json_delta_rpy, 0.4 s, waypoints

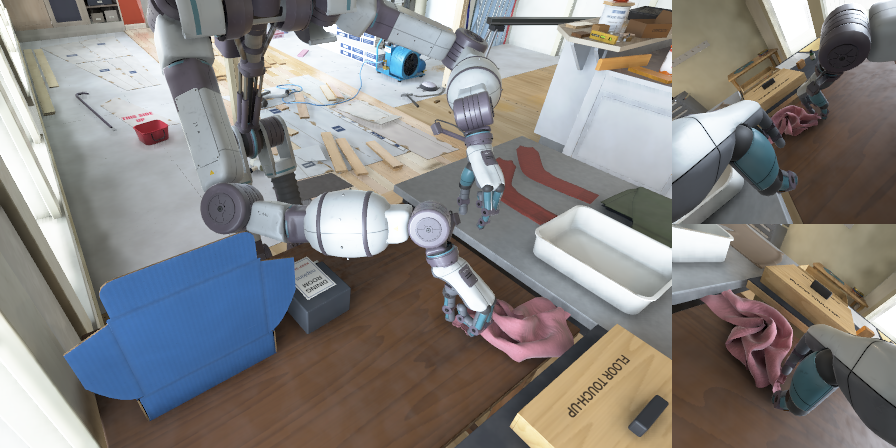R 821 55 21, -1 1 -100, 99 14 0, 19, tips 22 31 153, 22 86 155, 9 54 92. L 668 231 150, 6 -11 -99, -96 25 -9, 30, tips 21 -23 153, 22 -93 155, 9 -54 93. Base. Camera 1116 -518 736, -63 47 -61, 58 82 3

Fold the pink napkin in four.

{"right": {"position": {"x": 0.1, "y": 0.3, "z": -4.1}, "rotation": {"roll": 0.0, "pitch": -0.1, "yaw": 0.0}, "grip": 0.15, "thumb": {"thumb_x": 0.2, "thumb_y": -0.5, "thumb_z": 0.0}, "index": {"index_x": 0.0, "index_y": -0.8, "index_z": 0.1}, "middle": {"middle_x": 0.0, "middle_y": -0.1, "middle_z": -0.2}}, "left": {"position": {"x": 0.2, "y": 0.2, "z": 0.4}, "rotation": {"roll": 0.0, "pitch": 0.0, "yaw": 0.2}, "grip": 0.26, "thumb": {"thumb_x": -0.1, "thumb_y": 0.1, "thumb_z": 0.0}, "index": {"index_x": -0.4, "index_y": 0.6, "index_z": 0.1}, "middle": {"middle_x": 0.0, "middle_y": 0.0, "middle_z": 0.1}}, "base": {"forward": -0.8, "left": -0.2, "turn_left": 0.0}}
